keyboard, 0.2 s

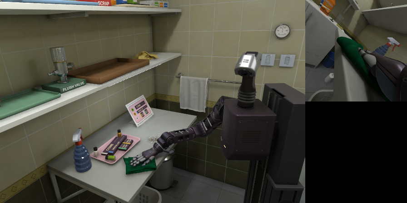R -74 751 916, -34 92 -20, -79 -39 -47, 27, tips 47 87 62, 23 123 78, 4 130 84, -14 123 80, -33 103 72. Base. Camera 1564, -2 37 93, 100 4 0

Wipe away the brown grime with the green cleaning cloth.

> d22 f1 w38 x2 index 0 -3 2 middle 0 1 -1 little -1 0 -2
